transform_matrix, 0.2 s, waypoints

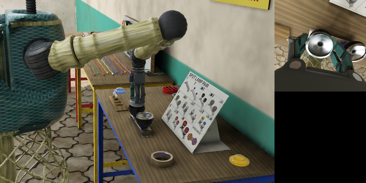R 563 0 132, 1 1 -100, -10 -99 -1, 82. Base. Camera -111 -1659 751, 36 88 -31, 93 -37 3
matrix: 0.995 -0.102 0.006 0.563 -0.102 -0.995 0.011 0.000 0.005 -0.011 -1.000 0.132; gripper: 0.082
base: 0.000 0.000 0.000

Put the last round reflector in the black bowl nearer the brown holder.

matrix: 0.995 -0.102 0.007 0.562 -0.102 -0.995 0.012 -0.001 0.005 -0.012 -1.000 0.123; gripper: 0.077
